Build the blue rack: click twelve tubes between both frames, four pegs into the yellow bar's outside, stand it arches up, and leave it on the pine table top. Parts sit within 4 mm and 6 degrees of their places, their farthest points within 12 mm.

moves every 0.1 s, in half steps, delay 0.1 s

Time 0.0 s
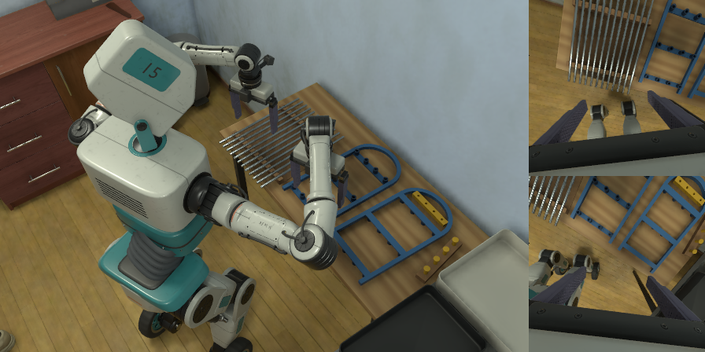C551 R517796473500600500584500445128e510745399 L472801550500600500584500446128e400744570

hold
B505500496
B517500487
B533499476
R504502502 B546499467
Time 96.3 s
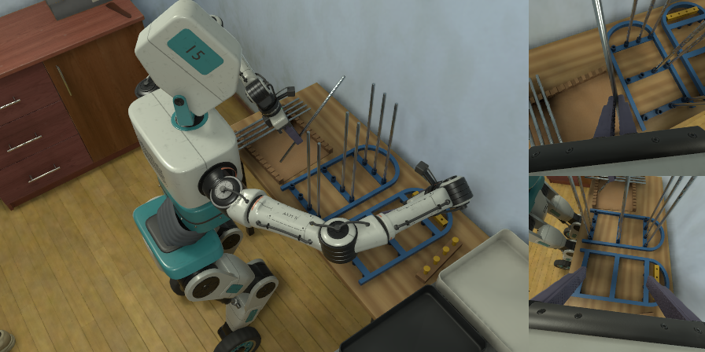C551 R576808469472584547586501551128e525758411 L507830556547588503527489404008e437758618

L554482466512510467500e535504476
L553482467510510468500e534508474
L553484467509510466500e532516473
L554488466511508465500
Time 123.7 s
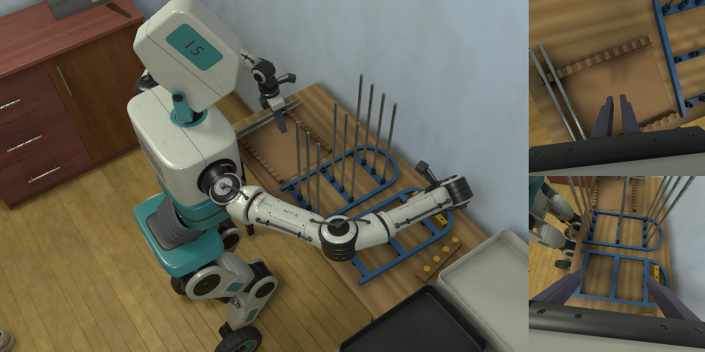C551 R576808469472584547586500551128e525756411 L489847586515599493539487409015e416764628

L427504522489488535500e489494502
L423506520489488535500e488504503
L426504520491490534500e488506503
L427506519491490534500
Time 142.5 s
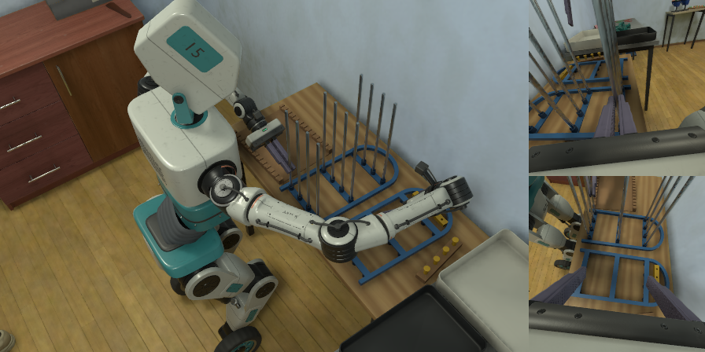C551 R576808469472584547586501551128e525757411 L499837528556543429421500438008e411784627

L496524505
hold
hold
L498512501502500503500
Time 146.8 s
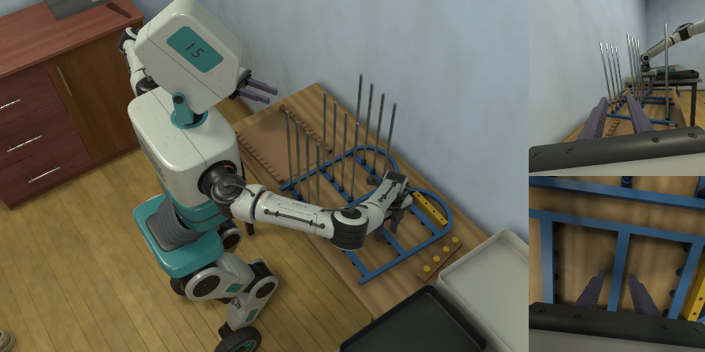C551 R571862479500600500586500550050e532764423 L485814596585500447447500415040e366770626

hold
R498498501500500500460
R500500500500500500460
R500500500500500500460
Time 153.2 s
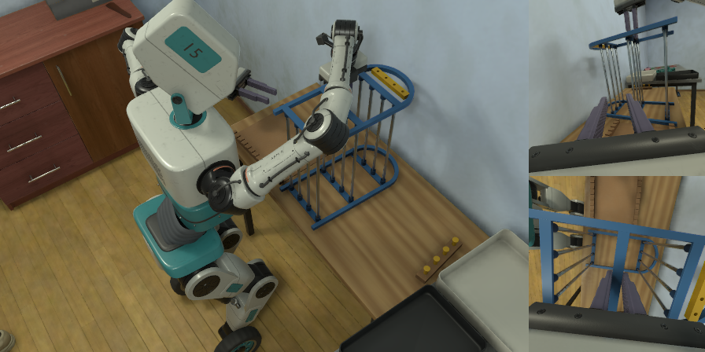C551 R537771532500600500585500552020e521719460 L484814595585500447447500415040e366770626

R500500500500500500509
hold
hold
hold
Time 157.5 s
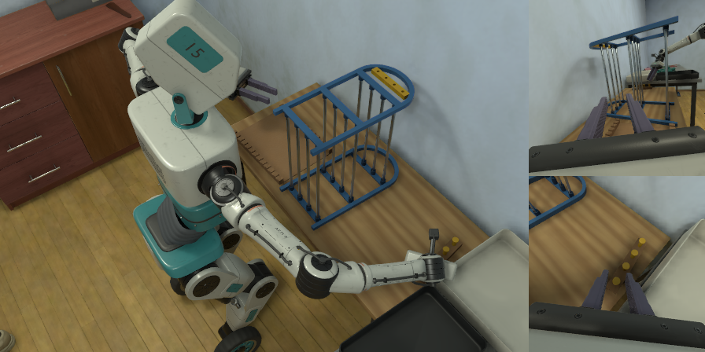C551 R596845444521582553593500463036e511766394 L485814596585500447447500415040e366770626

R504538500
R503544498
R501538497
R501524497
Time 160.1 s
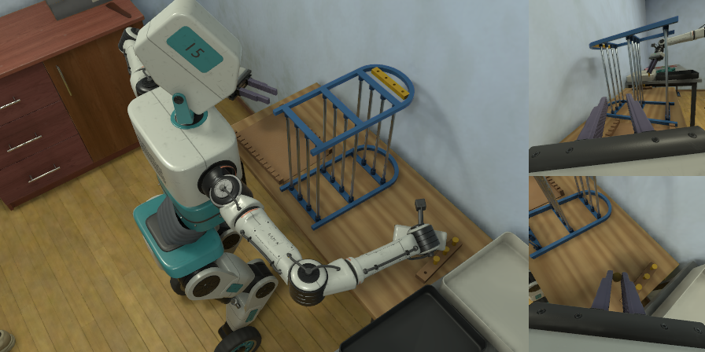C551 R584824456512582555598500478018e506767390 L485814596585500447447500415040e366770626

R452410544501482502500
R452412544501482502500
R450412545501482502500
R449412546501482502500
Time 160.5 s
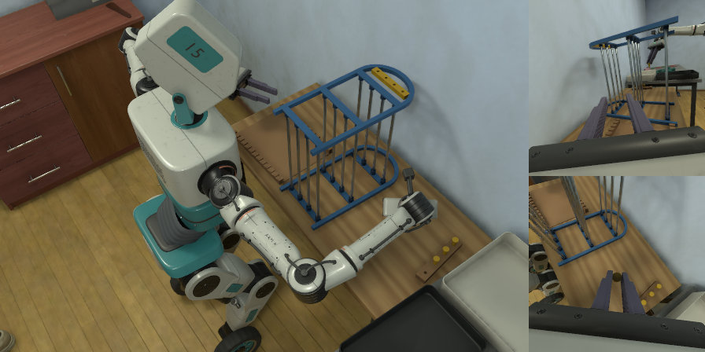C551 R573803466505582557600500491018e507765390 L485814596585500447447500415040e366770626

R448414544501482502500
R446416546501482502500
R443418545500482500500
R440420547502482499500
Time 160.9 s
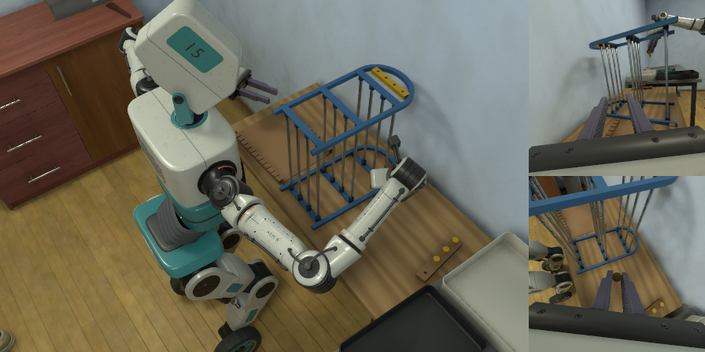C551 R561784476497582557600501505018e511760394 L485814596585500447447500415040e366770626

R438424548503482501500
R434428548501484502500
R429434549500484500500e517462527
R424440552500482500500e510456524
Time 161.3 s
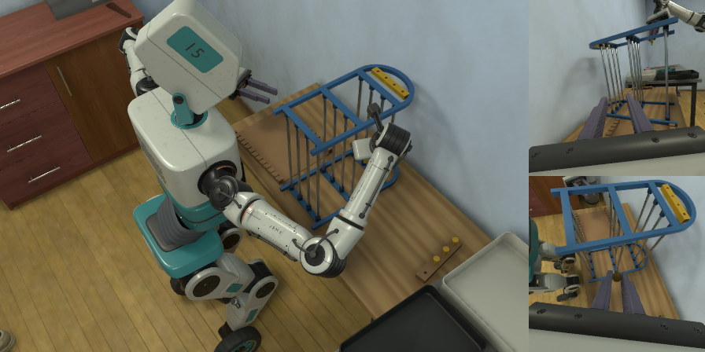C551 R547767486490582556598500518018e516754400 L485814596585500447447500415040e366770626

R420446552501482502500e512460528
R418454554501482502500
R413464554503482501500
R409476554502482499500
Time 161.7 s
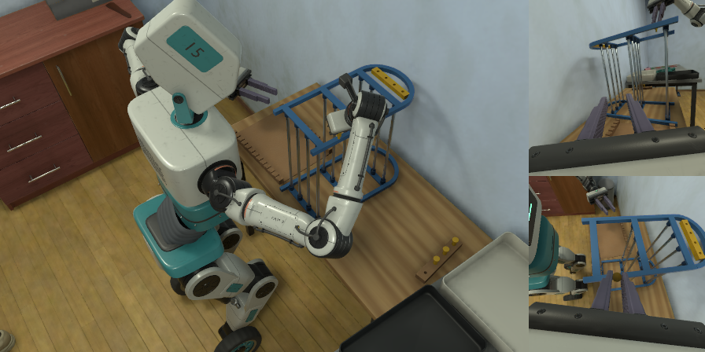C551 R530755498482582554595500531018e519745406 L485814596585500447447500415040e366770626

R407486555500482500500e507468531
R405494555501482502500e506466532
R406504554501484502500
R410514549501484502500
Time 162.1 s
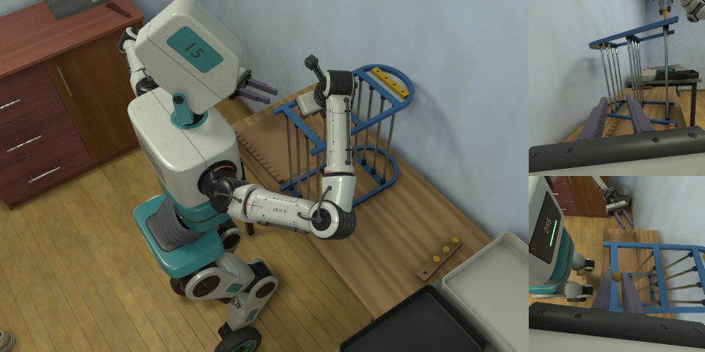C551 R509751510476582551590500543018e521738413 L485814596585500447447500415040e366770626

R420520542501484502500
R444522530501490502500
R468520517501494502500
R486514508
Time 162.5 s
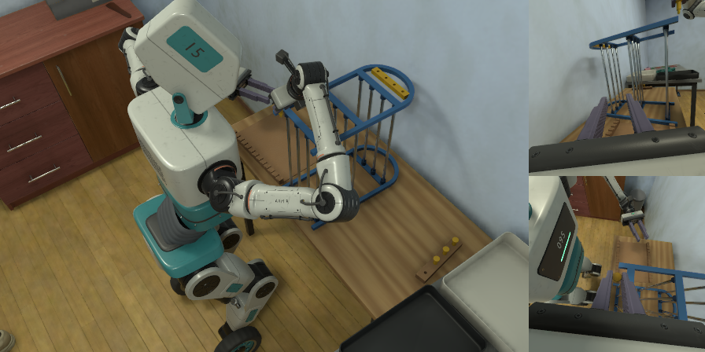C551 R492755520470582548585500552018e523734421 L485814596585500447447500415040e366770626

R497508502
R500504500
hold
hold
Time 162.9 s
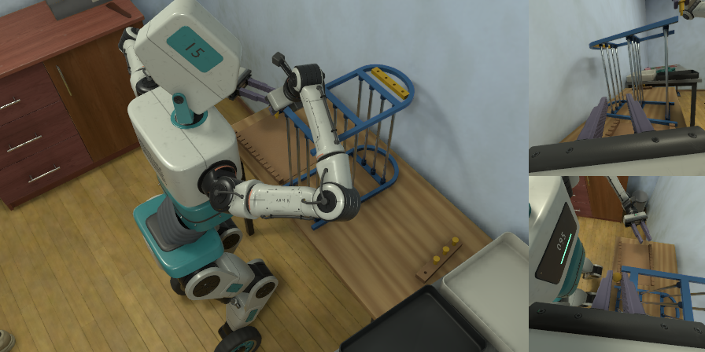C551 R490757521469582548584500554018e524734421 L485814596585500447447500415040e366770626

R506494501500502500500e494492499
R510486505500504500500
R525480517500512500500
R545478531500522500500
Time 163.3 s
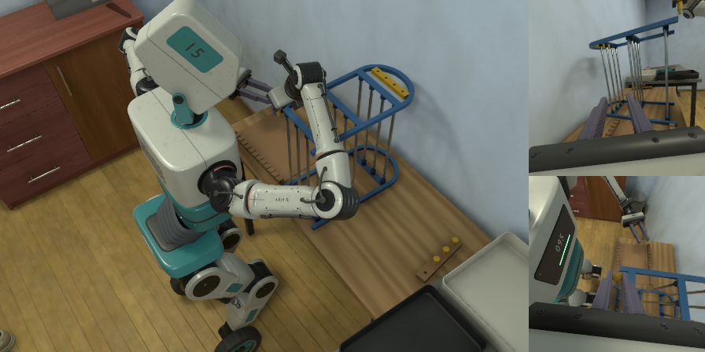C551 R492755522470582549586501551018e523733421 L485814595585500447447500415040e366770626

R561482542500530500500
R575486548502534499500e498480523
R579490552502536499500e496478524
R581494551502538499500e499478529
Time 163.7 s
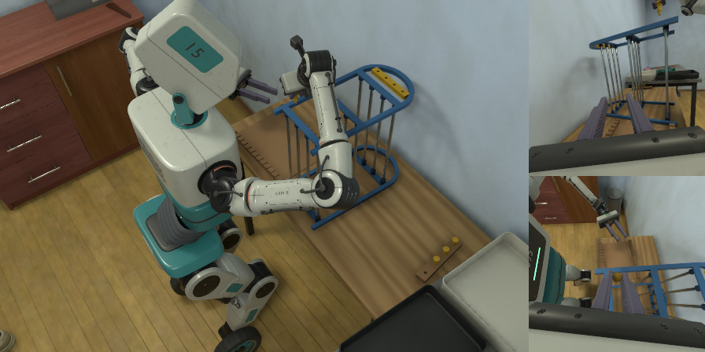C551 R506752531482582555595501530018e523729426 L485814596585500447447500415040e366770626

R581496551499538498500e498478532
R581498551502538499500
R583500550502538499500
R583500550502538499500
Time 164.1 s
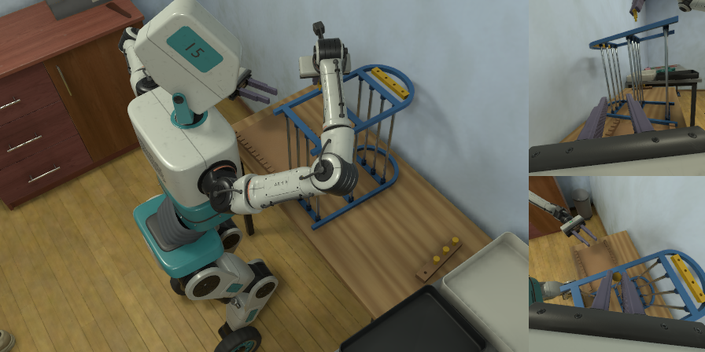C551 R524751542498582557600501502018e523725433 L485814596585500447447500415040e366770626

R583500550499538498500e495478548
R582500548499538498500e492476552
R582500548502538499500e493480554
R582504548502538499500e492486559
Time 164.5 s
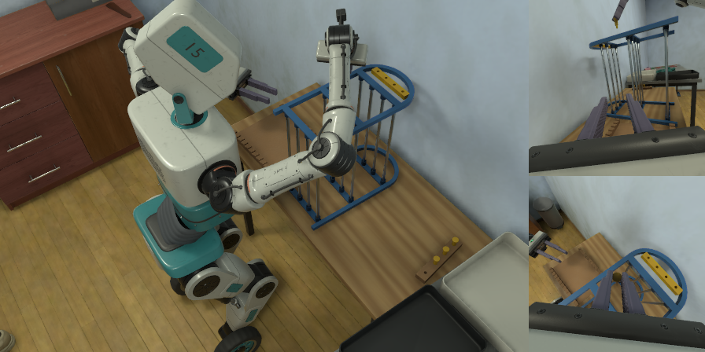C551 R543751553515582555596501473018e523721444 L485814596585500447447500415040e366770626

R581508546501538497500e492490566
R578510546501536497500e492494571
R574514543502534499500e494500570
R565518537502532499500e494504565
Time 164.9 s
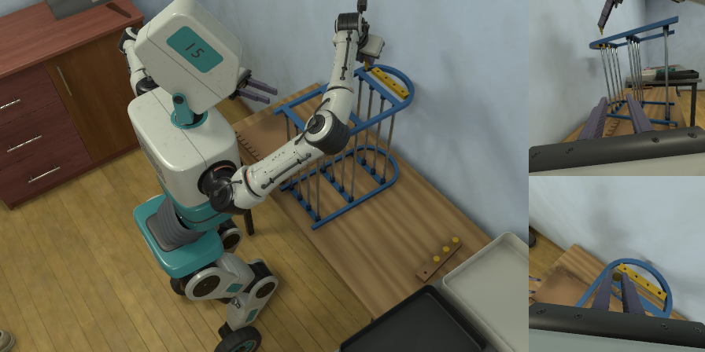C551 R560753563530582549585500448018e521719459 L485814596585500447447500415040e366770626

R546520525501522497500
R526518515499512498500
R511514507500506500500
R504508502
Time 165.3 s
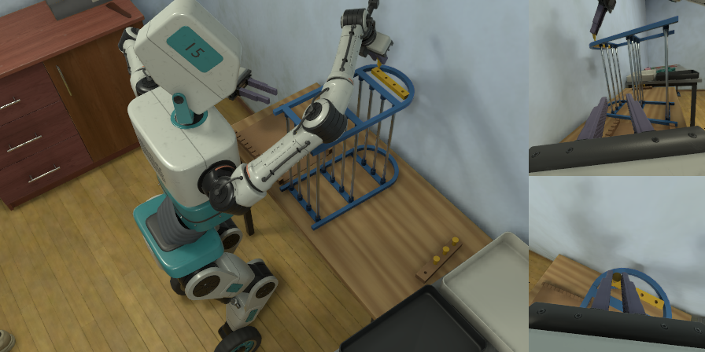C551 R569757568537582543576500435018e520720470 L485814596585500447447500415040e366770626

hold
hold
hold
R496504498
R495508496
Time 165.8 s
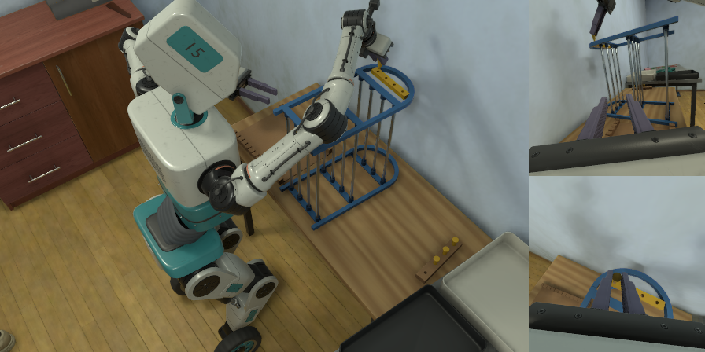C551 R569757568537582544576500435018e520720470 L485814596585500447447500415040e366770626

R496508498
R499508498
R501510502
R502510503
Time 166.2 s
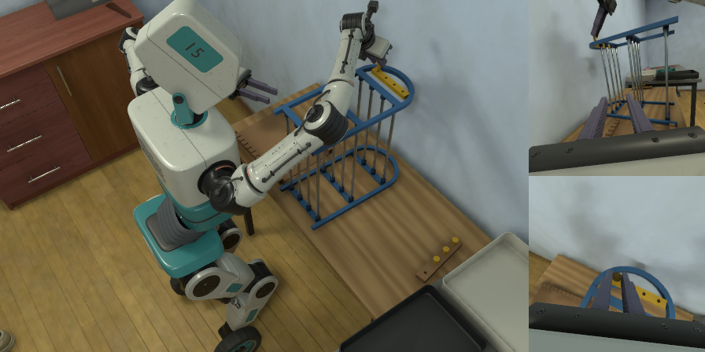C551 R569759568537582544576500435018e521721469 L485814596585500447447500415040e366770626

R500512504
R501516502
R503528501497500502500
R504538500493498504500
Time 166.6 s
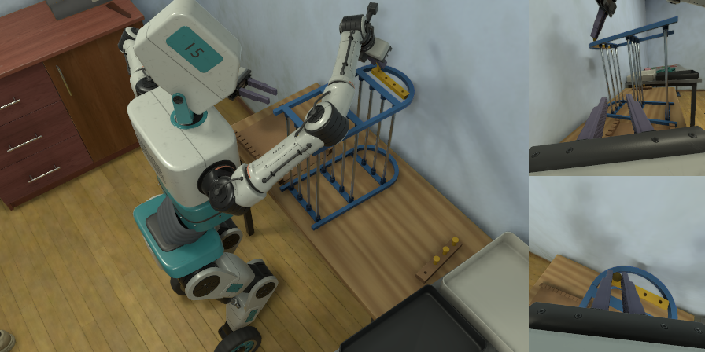C551 R569761568537582544576500435018e521721469 L484814595585500447447500415040e366770626

R504542500493498504500
R504544500493500504500
R504540500
hold
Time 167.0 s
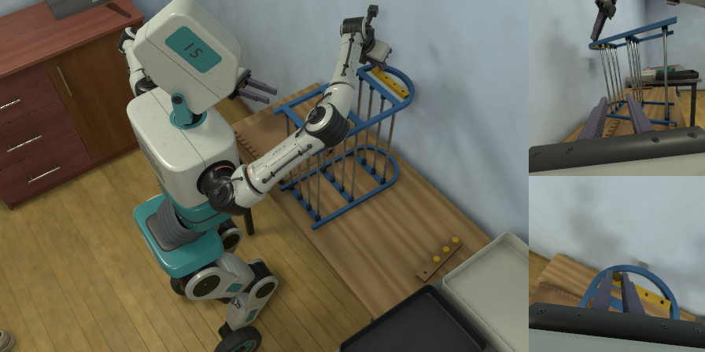C551 R569763568537582544577500436018e522723469 L484814595585500447447500415040e366770626

hold
R502522499495500503500e498498504
R500504500498500501510e493492497
R500502500500500500508
R500500500
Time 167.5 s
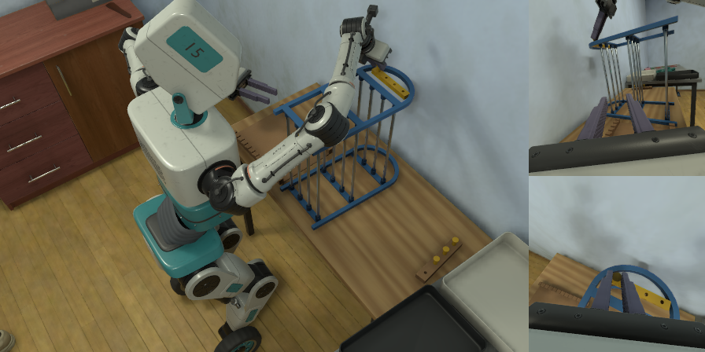C551 R569763568537582544577500436018e522721468 L485814596585500447447500415040e366770626

hold
hold
hold
hold
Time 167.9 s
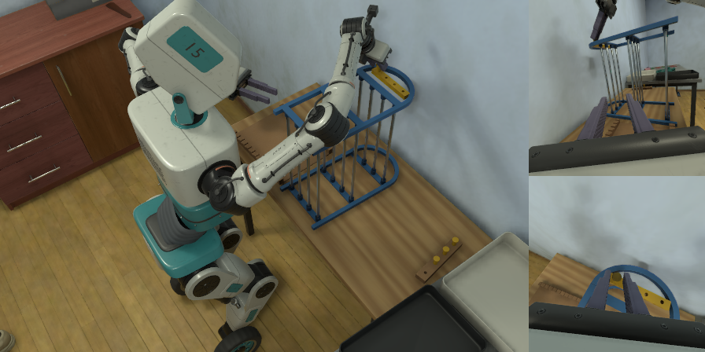C551 R569763568537582544577500436026e522721468 L485814596585500447447500415040e366770626

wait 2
R500492500
R502482499500500500510
R504470488
R507464470
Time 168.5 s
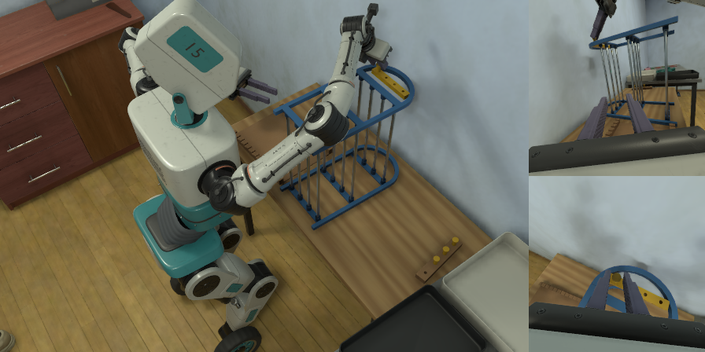C551 R569761568537582544577500436026e521721469 L485814596585500447447500415040e366770626

R514470444501498502500
R521484421
R526496406501496502500e512504413
R527502403e508510408
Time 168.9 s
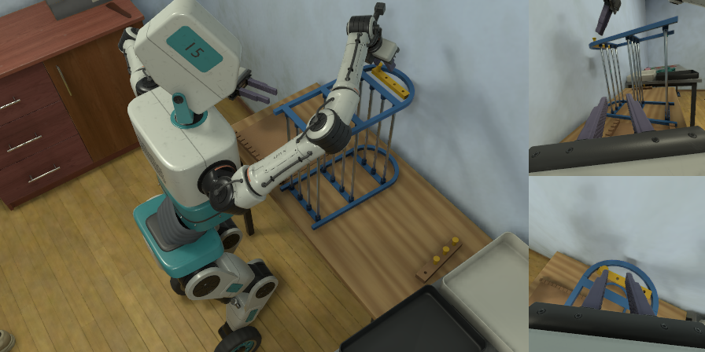C551 R572755557536582544577500436036e523721459 L485814596585500447447500415040e366770626

R527510400500498500500e508520410
R529518402500498500500e504526412
R530528404501496502500e503532418
R531534405e500536425
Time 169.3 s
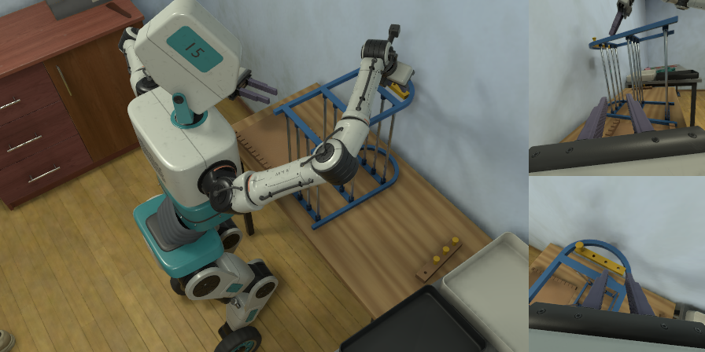C551 R578757535535581546579501438036e524724439 L485814596585500447447500415040e366770626

R530540408498498501500
R529544411
R529550414500498500500
R530554415500496500500
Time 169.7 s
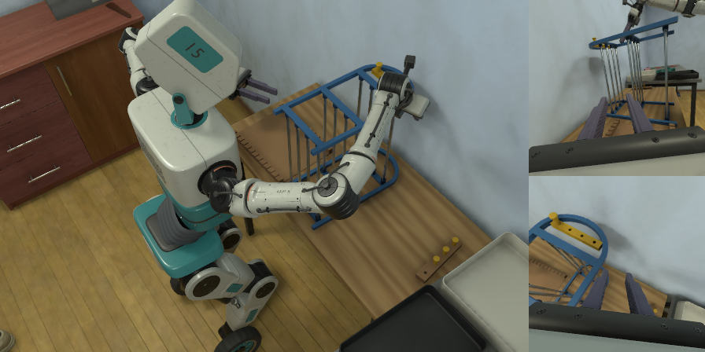C551 R585765514534581547580502440036e524734422 L485814596585500447447500415040e366770626

R529558418e485540446
R527560419497498499500
R527562422
R525570423498498501500
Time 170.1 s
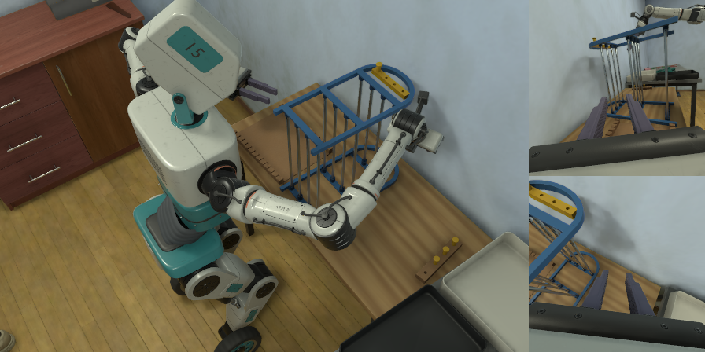C551 R591778496533581548581501442036e521744409 L485814596585500447447500415040e366770626

R524572426
R524572429500498500500
R523574431499498498500
R523578434497498499500
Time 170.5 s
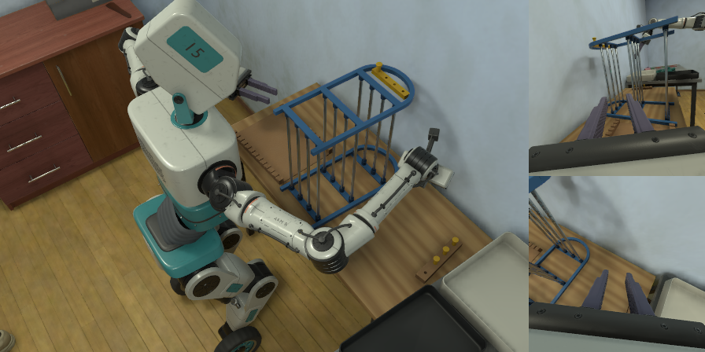C551 R597794479532582548582501443036e517754401 L485814596585500447447500415040e366770626

R520582438
R518586442500498500500
R517588447
R516590450499498498500
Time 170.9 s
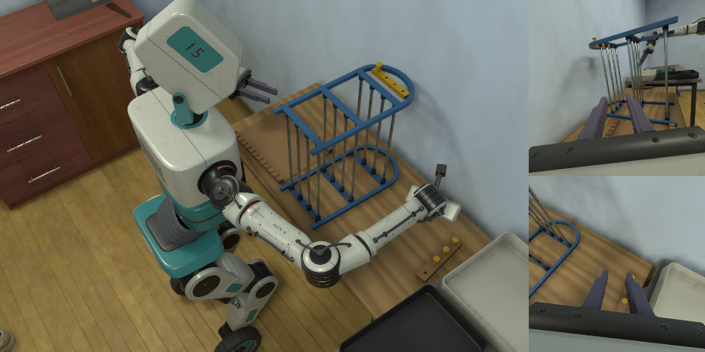C551 R601812465531582548583501445036e514761397 L485814596585500447447500415040e366770626

R516592454
R515592460500498500500
R510584468500498500500
R509574476
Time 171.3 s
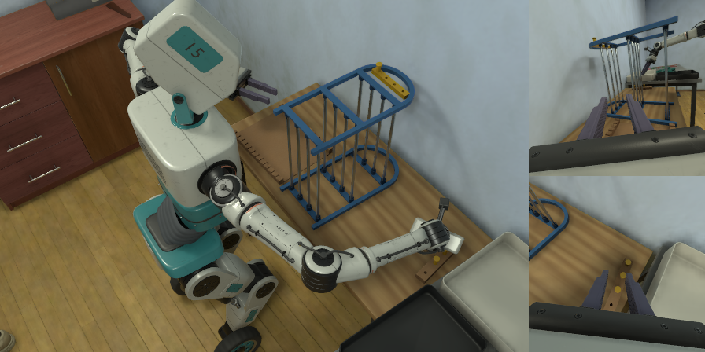C551 R605833455530582549584501446036e515764397 L485814596585500447447500415040e366770626

R506550487
R503528493
R501512497
hold
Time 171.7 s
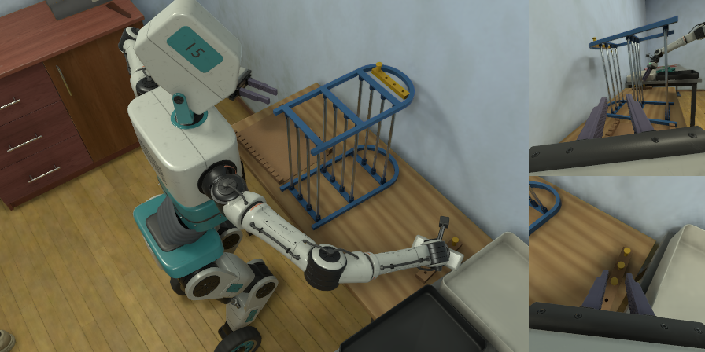C551 R606845451530582549585500447036e516766399 L485814596585500447447500415040e366770626

hold
hold
R498510501500498500500
R498524504
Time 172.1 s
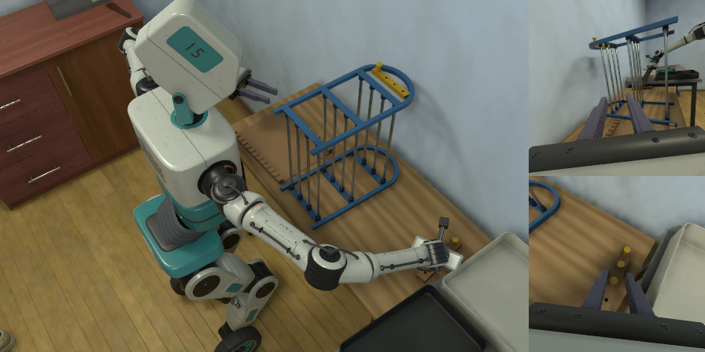C551 R606845451531582549585500447036e517766399 L485814596585500447447500415040e366770626

R498538504
R499542503
R499534503
R498522501
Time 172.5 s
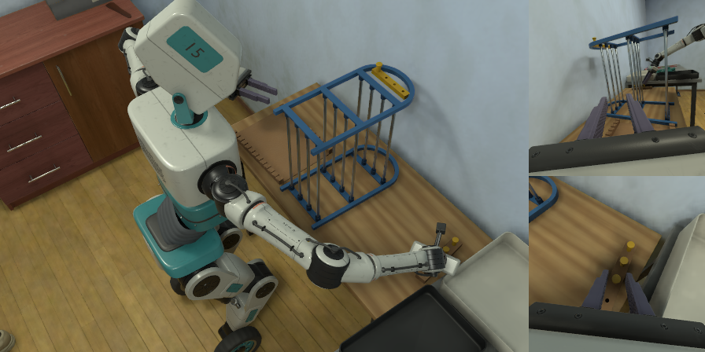C551 R605853452530582549585500447036e518768401 L485814596585500447447500415040e366770626

R500510500
hold
hold
R500500500498500501464
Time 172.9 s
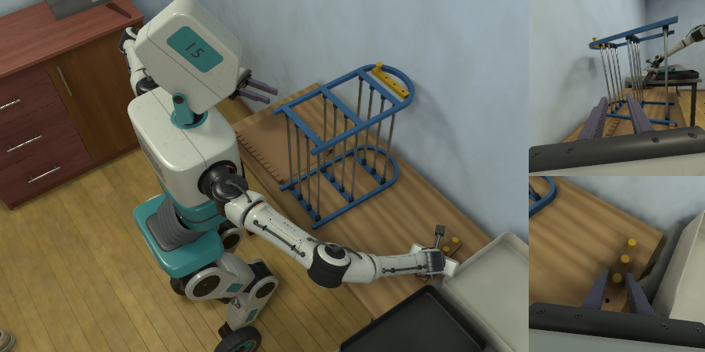C551 R605855452530582549585500447036e519769401 L485814596585500447447500415040e366770626

hold
hold
hold
hold
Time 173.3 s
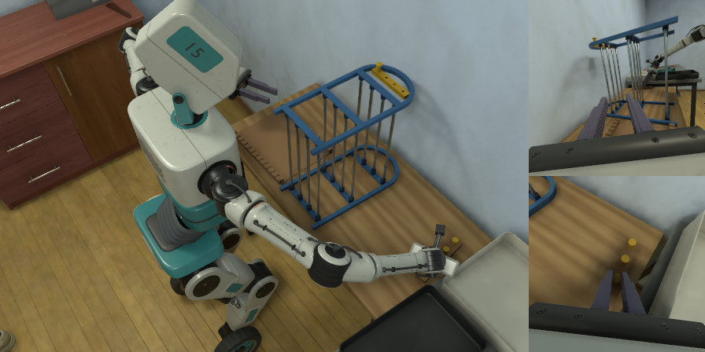C551 R605855452530582548585500447018e519769402 L485814596585500447447500415040e366770626

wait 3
R499492498
R500482500
R495464508502502499500
R489446516
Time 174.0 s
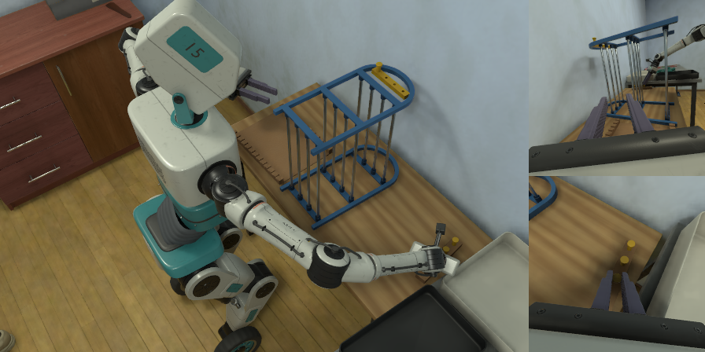C551 R605852452530582548585500447018e518768401 L485814596585500447447500415040e366770626

R482430528500504500500
R477418543498508501500
R474412549500508500500
R472412550500508500500
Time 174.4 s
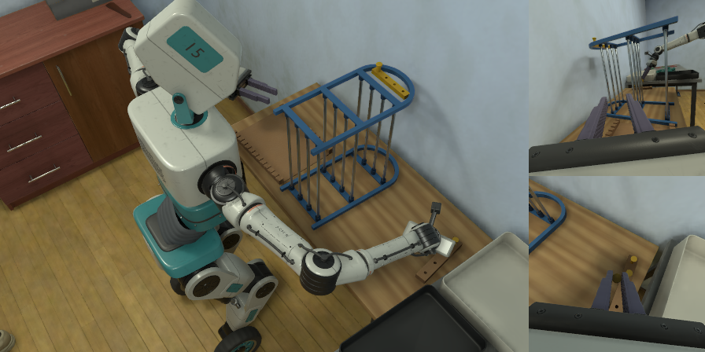C551 R601836460533582547582499443018e513766396 L485814596585500447447500415040e366770626

R473412552500510500500
R476410555500510500500
R476410555499508498500
R477410554499508498500
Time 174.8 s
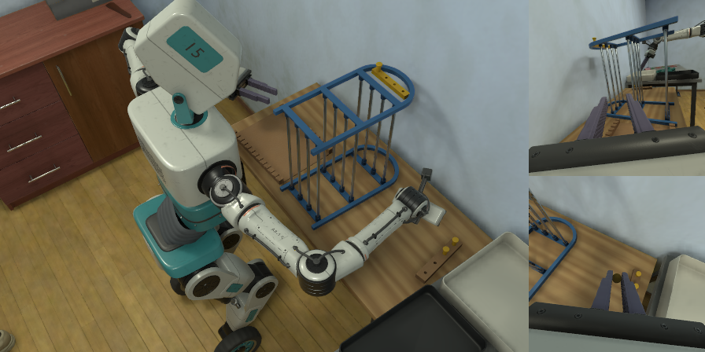C551 R595816471537582544578498437018e512764394 L485814596585500447447500415040e366770626

R478410556500508500500e518468522
R478412556500510500500
R479412558499510498500
R480414559500508500500
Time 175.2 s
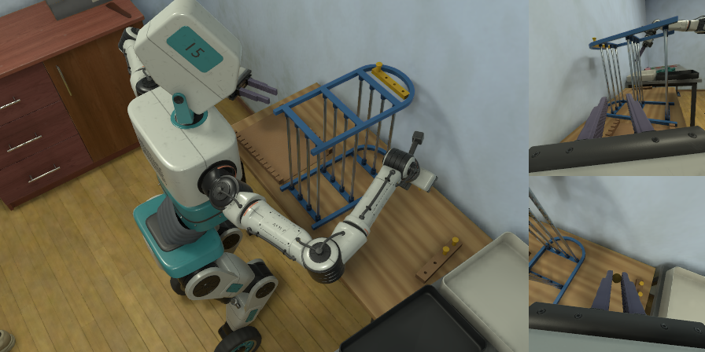C551 R590796484541582540573497432018e516758398 L485814596585500447447500415040e366770626

R481414561500508500500
R481414564502508499500e523446549
R481416568501508497500
R482420570499508498500
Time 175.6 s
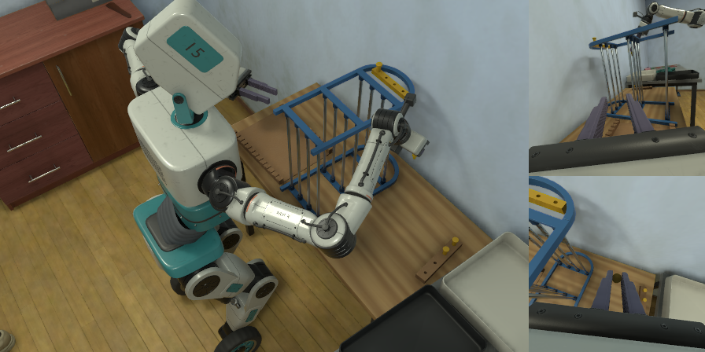C551 R586777497544581538569497427018e521748408 L485814596585500447447500415040e366770626

R484428576500508500500
R484434581502508499500
R484440588502510499500e506444581
R484450592503510501500e502444591
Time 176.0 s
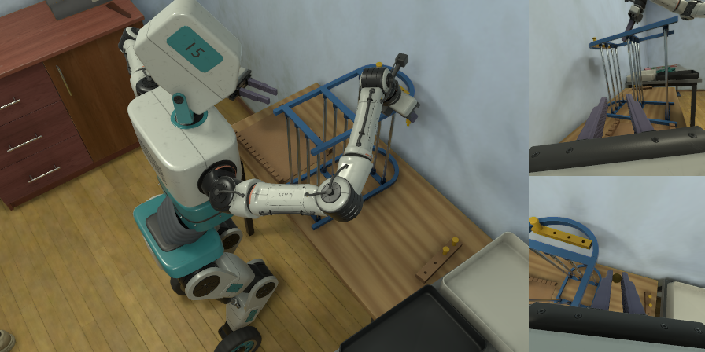C551 R582761515547581535564496423018e526735424 L485814595585500447447500415040e366770626

R483462598503508501500e501456592
R482472600503508501500e498466595
R482484603503508501500e493474599
R482496603503508501500e489480599
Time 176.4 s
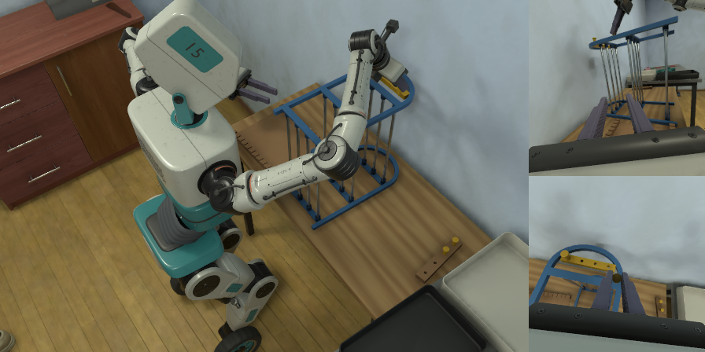C551 R578753537548582532558498418018e526725445 L485814596585500447447500415040e366770626

R483506598503506501500
R486512587503506501500
R490518563
R494518536503502501500
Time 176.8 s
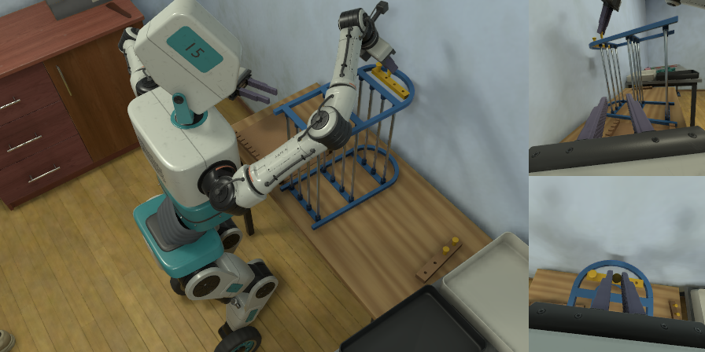C551 R575755557549582530553499415018e523723466 L485814596585500447447500415040e366770626

R500514514
R499508503500500500500
hold
hold
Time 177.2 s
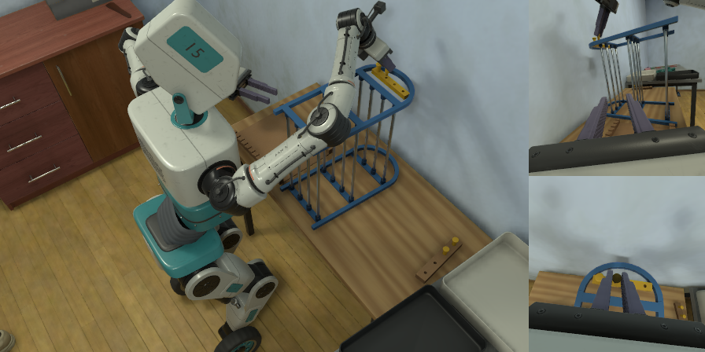C551 R574757560549582530553500415018e523724470 L485814596585500447447500415040e366770626

hold
R499504498
R499506498
R500508500
R501510502
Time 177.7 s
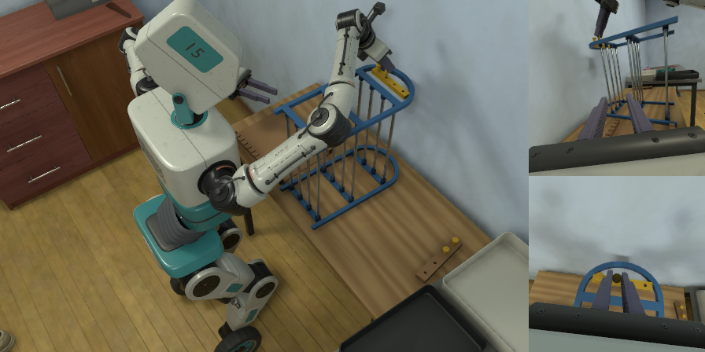C551 R574758560549582530553500415018e523724470 L485814596585500447447500415040e366770626

R504510502
R504508502
R504510502
R503516501498500501500
